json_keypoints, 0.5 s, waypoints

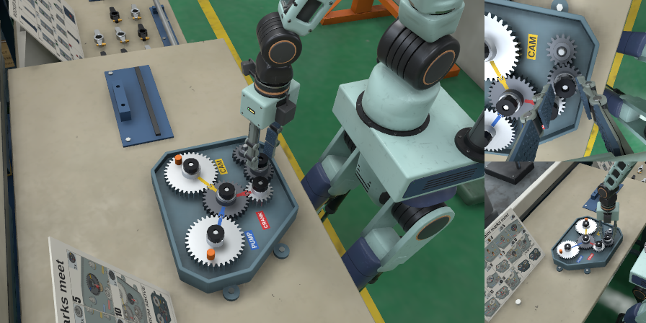R 298 -32 101, 0 -1 -100, -91 -42 0, 38. Base. Camera 605 551 828, -27 -60 -75, -94 34 7
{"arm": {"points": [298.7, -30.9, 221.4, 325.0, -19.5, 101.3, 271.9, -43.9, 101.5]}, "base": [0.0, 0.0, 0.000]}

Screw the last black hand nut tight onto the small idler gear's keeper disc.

{"arm": {"points": [298.5, -31.0, 221.4, 315.8, -23.7, 101.4, 281.1, -39.6, 101.5]}}
